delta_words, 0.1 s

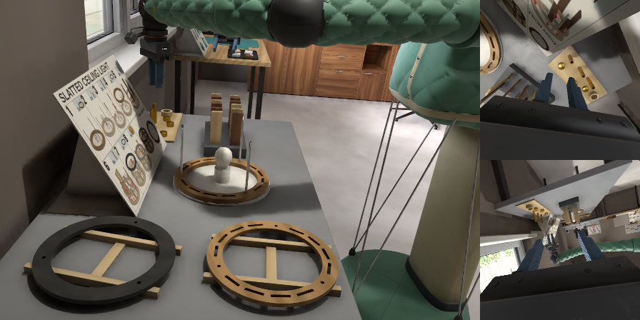R -42 286 1740, -8 42 -90, 100 -1 -9, 66. L -225 313 1223, 1 100 0, -60 1 80, 29. Camera 1259, 3 41 91, 100 -8 0

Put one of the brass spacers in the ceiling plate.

R right 0 L left 24 down 38 away 14 ccw 4 tipleft 1
